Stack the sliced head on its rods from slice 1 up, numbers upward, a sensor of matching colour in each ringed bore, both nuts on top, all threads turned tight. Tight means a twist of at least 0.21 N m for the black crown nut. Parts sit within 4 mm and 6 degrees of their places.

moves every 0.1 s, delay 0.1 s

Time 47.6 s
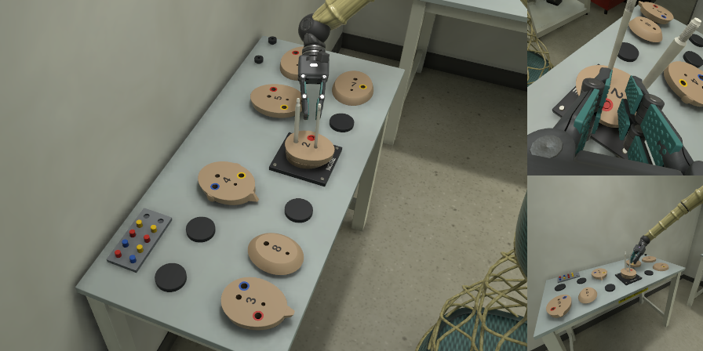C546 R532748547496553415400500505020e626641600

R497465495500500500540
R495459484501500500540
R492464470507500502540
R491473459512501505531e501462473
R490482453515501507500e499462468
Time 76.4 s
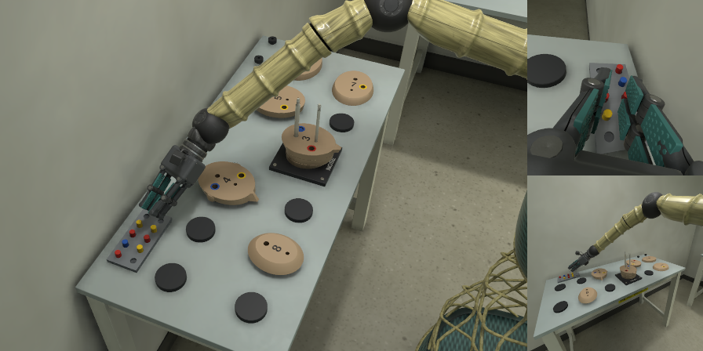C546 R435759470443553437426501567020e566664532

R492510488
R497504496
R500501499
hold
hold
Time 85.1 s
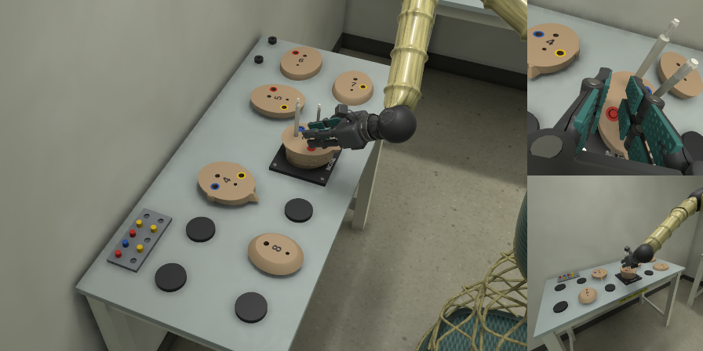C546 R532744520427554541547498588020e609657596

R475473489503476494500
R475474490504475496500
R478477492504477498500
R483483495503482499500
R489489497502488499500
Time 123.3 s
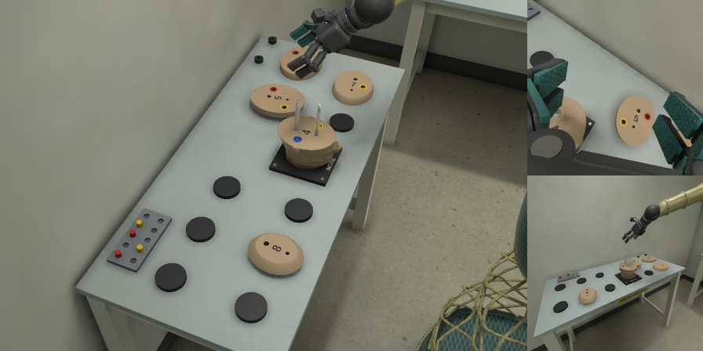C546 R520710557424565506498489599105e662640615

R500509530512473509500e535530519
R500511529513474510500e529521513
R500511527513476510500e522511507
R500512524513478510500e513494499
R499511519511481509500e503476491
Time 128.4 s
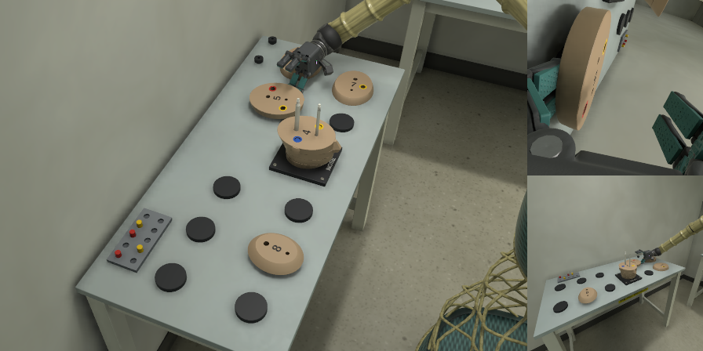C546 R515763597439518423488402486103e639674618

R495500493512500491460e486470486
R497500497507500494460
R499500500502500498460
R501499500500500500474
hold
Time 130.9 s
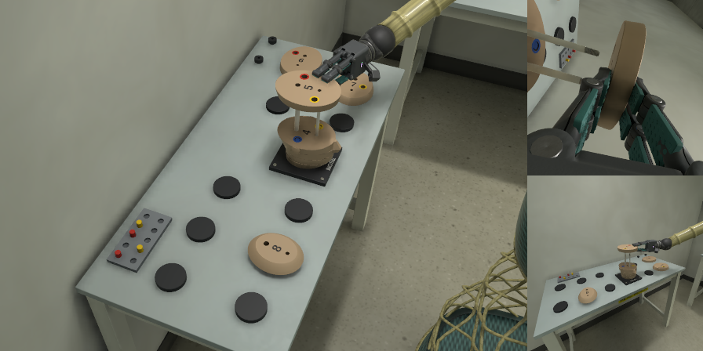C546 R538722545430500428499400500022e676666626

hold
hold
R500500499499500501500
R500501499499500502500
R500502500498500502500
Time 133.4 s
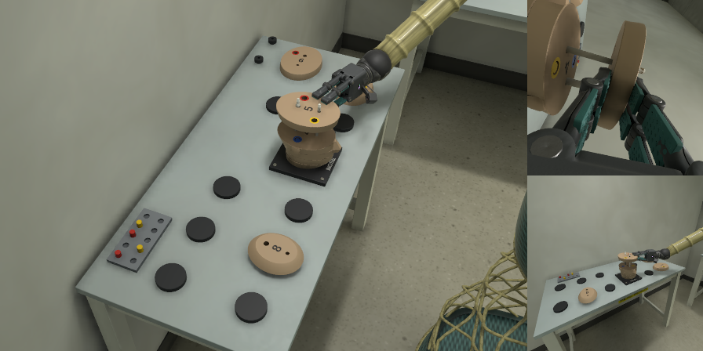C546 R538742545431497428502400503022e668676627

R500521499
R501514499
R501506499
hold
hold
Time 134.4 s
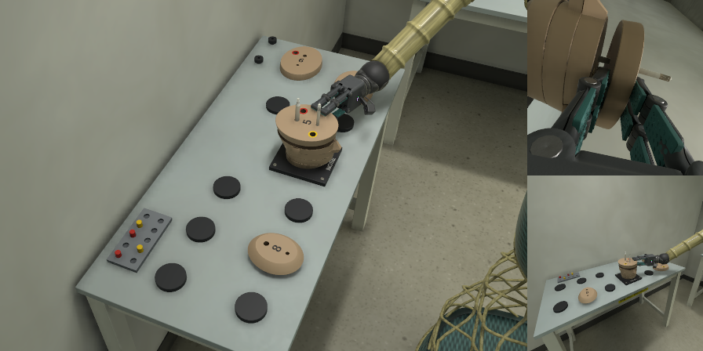C546 R538748545431497428501400503025e666678627

R506501505501500499500
R510501509504500496500
R512501512508500493500
R511499512509500493500
R510498510506500495500
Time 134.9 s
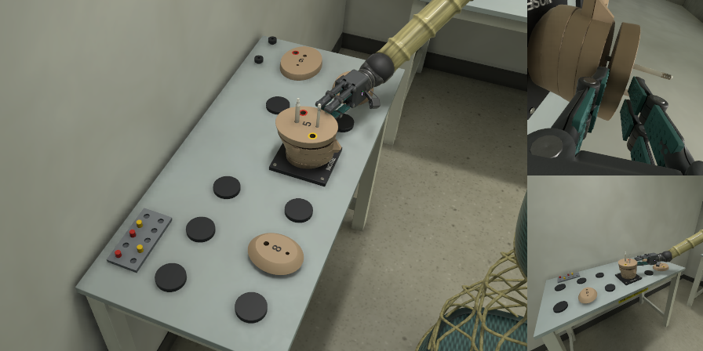C546 R543749550431510428492401493026e672672627

R503494509503500497500
R492486510e497482496
R478479510501500499500
R466474506500500499500
R457474499497502495500
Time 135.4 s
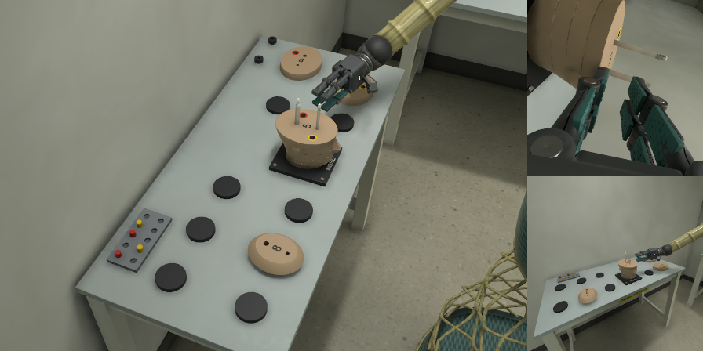C546 R537742555431514429489401491026e672665625

R450478492493506488500
R447484483490508483500
R447491476488508480500
R449497472487509478500e445476472
R450500468487510478500e444478467
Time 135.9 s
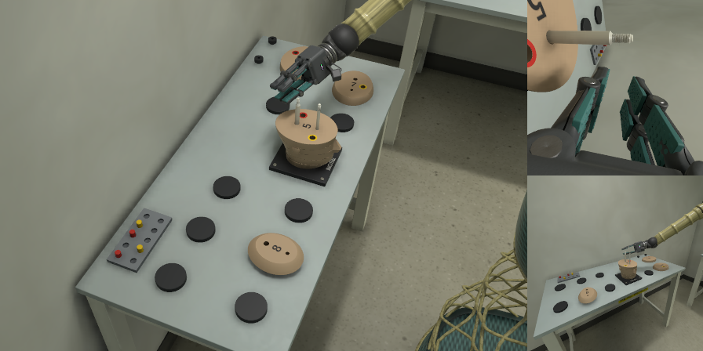C546 R507733546429524434458410513026e641649612

R451503466487511477500
R452506464486511476500
R454508463486511476500
R456510463486510476500
R457511463486510477500
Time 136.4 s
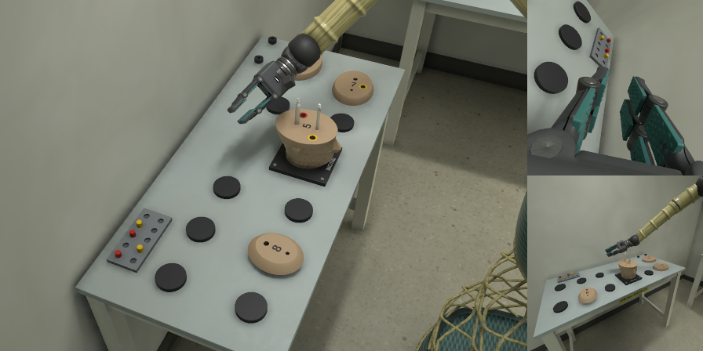C546 R483736528431537438431440540026e616640593

R458511462487510478500
R459513462488510478500
R458514461488509479500e452499430
R458516460489509480500
R458517458490508483500
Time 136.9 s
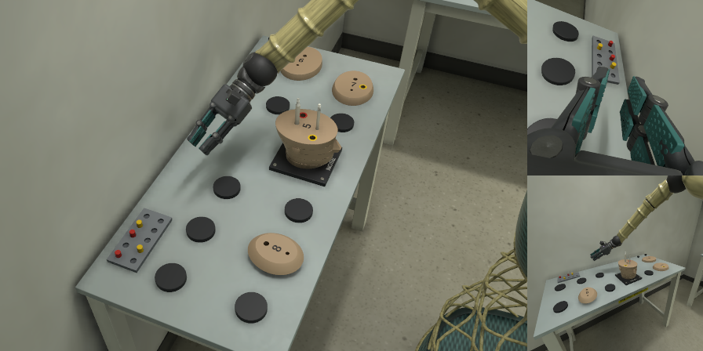C546 R460742508439549438423484562026e588635557

R460517459493506488500
R460518460
R460519459499502499500
R461521458
R463521459e478542460
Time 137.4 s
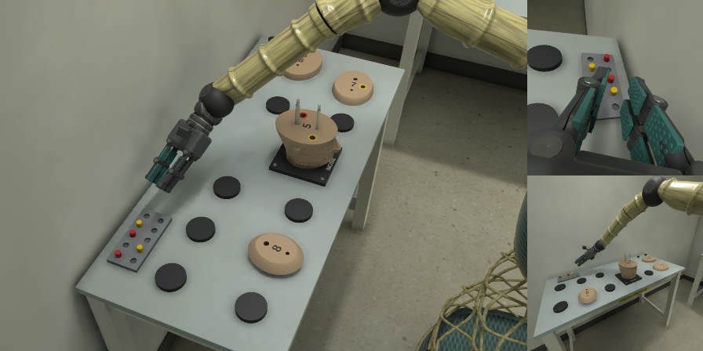C546 R435753483443553437426501568026e567654524

R465522462
R470521467
R480519477
R489514487
R495507496
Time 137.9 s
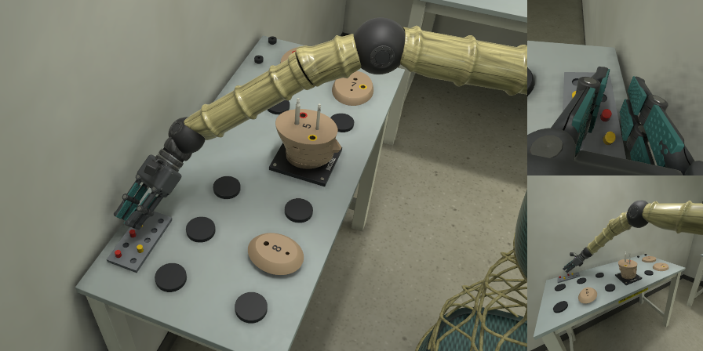C546 R422762468443553437427501568026e560672510

R499502499
hold
hold
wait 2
R500500501
hold
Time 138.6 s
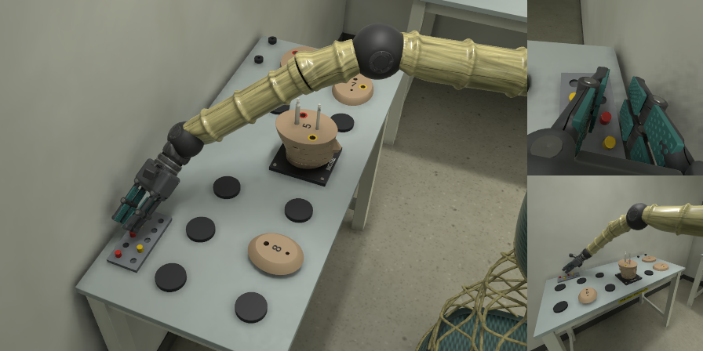C546 R421763467442553438427500568026e560675509

hold
hold
R500507499500500500494
R500513499
R500515499
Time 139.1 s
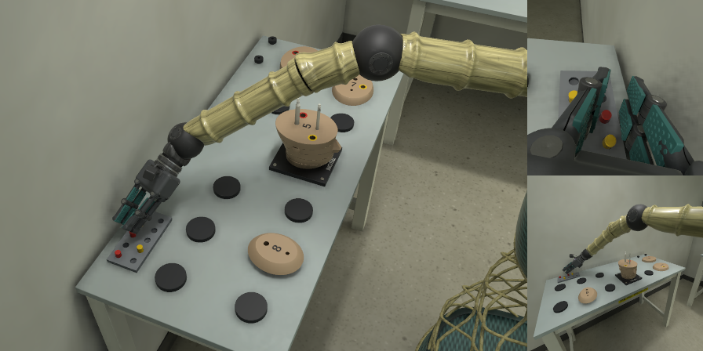C546 R421767467442553438427501568020e559678509

R500512500
R501507500
hold
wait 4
R500500499
hold
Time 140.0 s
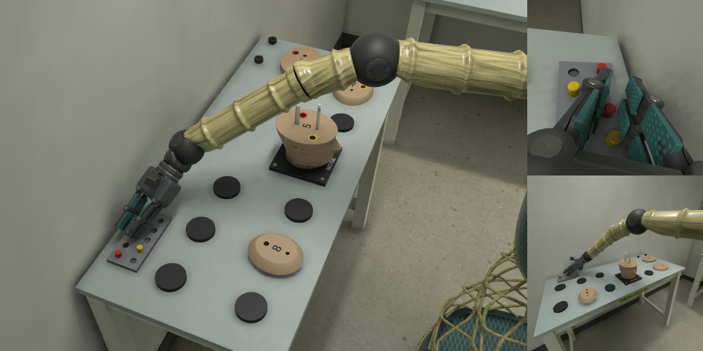C546 R421770467442553438427500569020e559681509

hold
R501499500
hold
R500499500500500500480
hold
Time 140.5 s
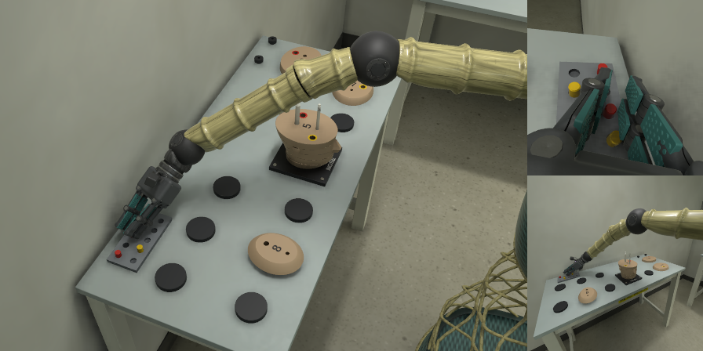C546 R421770467442553438427500569020e559680509

hold
hold
R500497500
R500492500
R502483501
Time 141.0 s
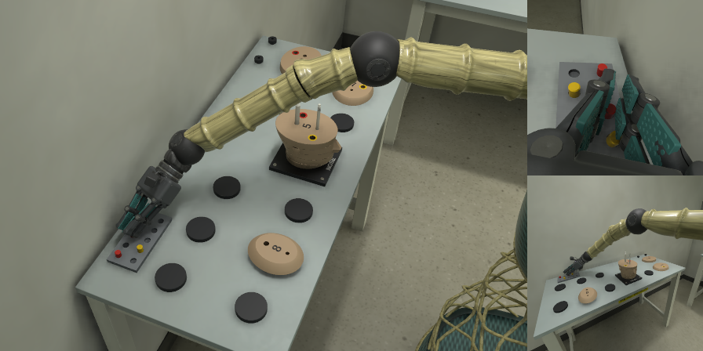C546 R421769467442553438427501568012e559680509

R505474505
R512469515500499500500
R523470528500498500500e512456522
R531473538500497499500
R535478542500496499500
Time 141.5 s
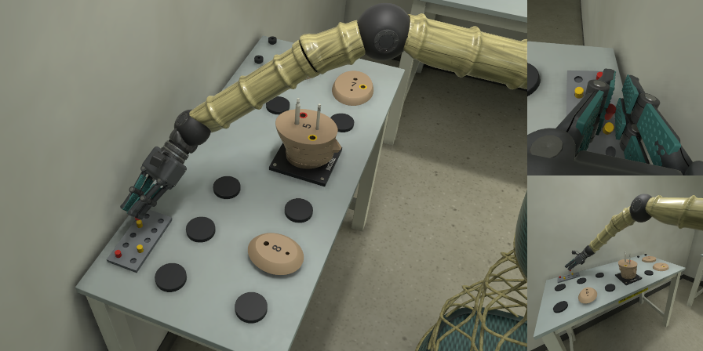C546 R428755476442552437427500568012e565659519

R537482543500496499500
R538484543500496499500
R539485543500496499500
R539487543500496500500e522474532
R540489543500495500500e523476529
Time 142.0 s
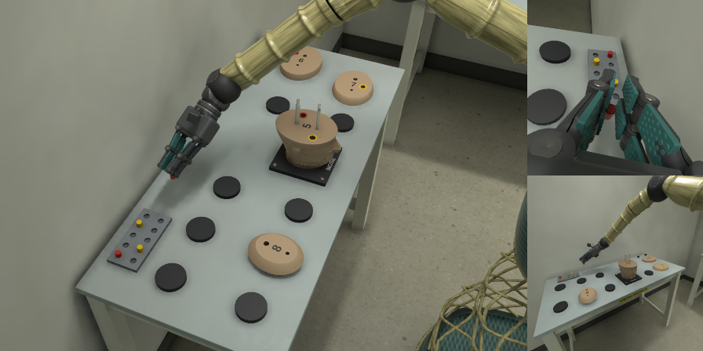C546 R449745499446552434423500563012e577640540

R540490543500495499500
R541490542500496499500
R542491541500496499500
R542492541500496499500
R543493541500495499500e526484525
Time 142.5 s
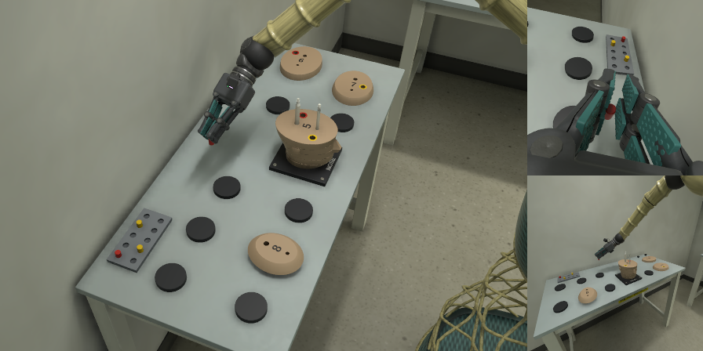C546 R472740522451552431418500558012e592629557

R544494540500495499500e526484523
R545494538500496500500e528485523
R547495536500496500500
R549496534500496499500
R550497530500496499500
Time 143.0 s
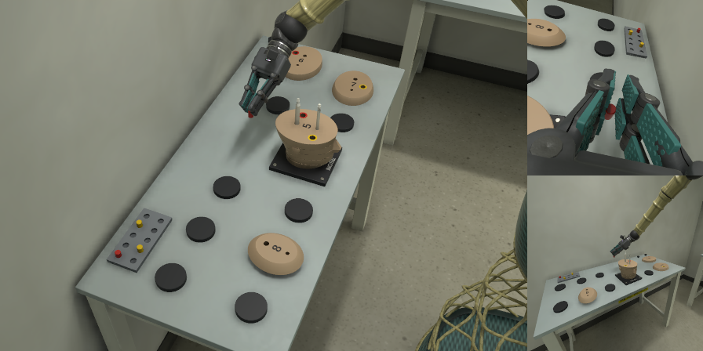C546 R497736543455552427415500552012e608621570

R552499523500496499500
R549502511
R541505497500497499500e520489507
R530507487e512491502
R519506483e506494500
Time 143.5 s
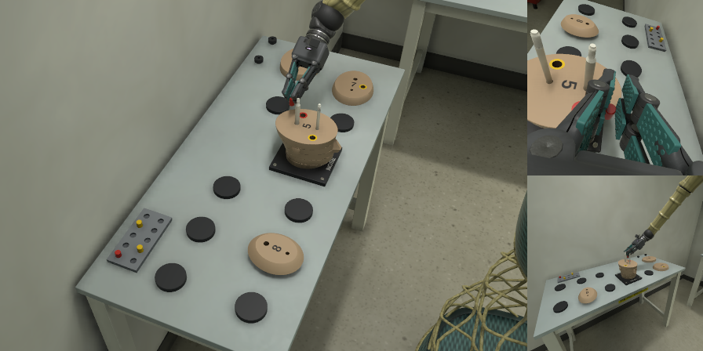C546 R520736549459552425412500548012e621615577

R510505486501499500500
hold
hold
R500500500
hold
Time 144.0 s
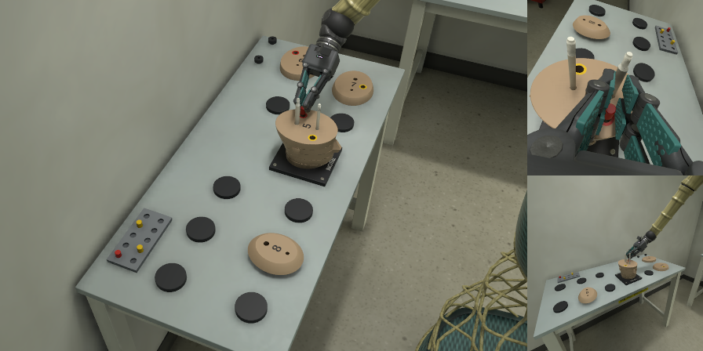C546 R525738544460553425412500547012e623614578

hold
R500502499
R500505499
R500506500
R500505500
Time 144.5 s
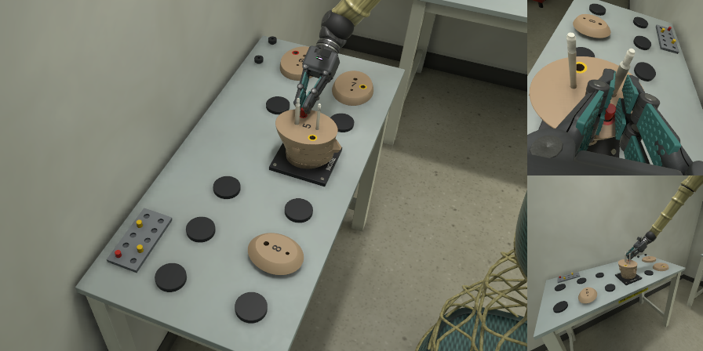C546 R526740544460553425412500547012e622614578

R500505500
R500505499
R500505499
R500503499
hold
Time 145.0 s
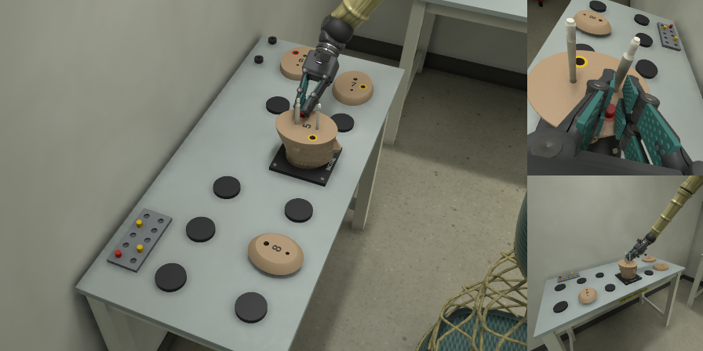C546 R525743544460553425412500547012e621617579

hold
R500501500500500500510
R500501500500500500508
hold
hold
R502497502
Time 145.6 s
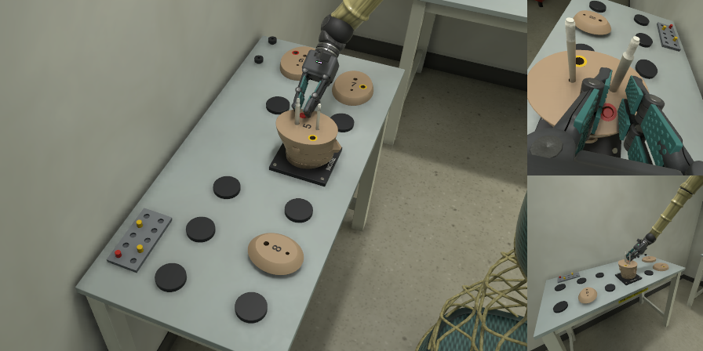C546 R525743544460553425412500547020e621617579

R505490507
R502484515
R495485524501500499500
R479490523503501497500
R458493513505502495500
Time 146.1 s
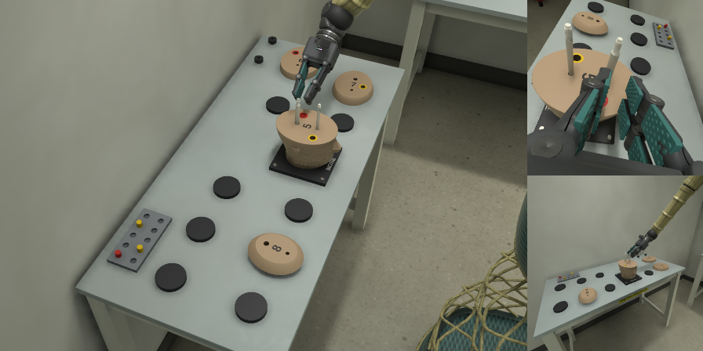C546 R523736554460555426412501548020e622614577

R446496497506503494500e458503461
R444500481507503493500
R446503470508504493500
R449504466509506494500
R451506463509507495500
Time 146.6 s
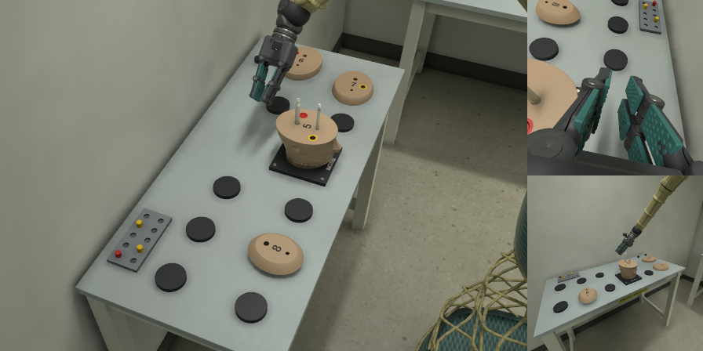C546 R496736546464567435415505553020e603616558

R452507460509507496500
R453508458509509497500
R454508457508510499500e473509442
R456510457507511500500e476512446
R456511456506512502500e479515453
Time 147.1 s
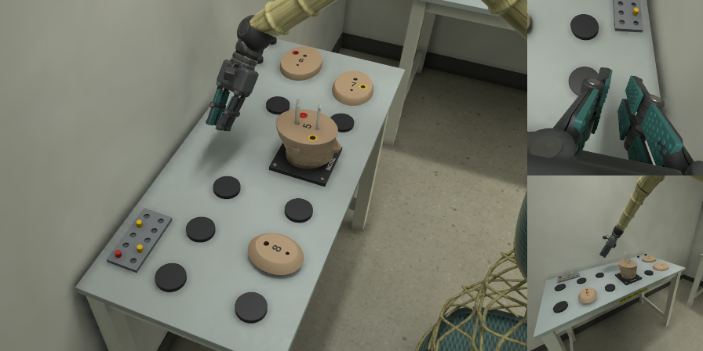C546 R468741522460579454426501567020e582622522

R456511456503513504500e482518459
R457512456501512505500
R458513455499512505500
R459514455497511506500e484525488
R460516455496510506500e484529495
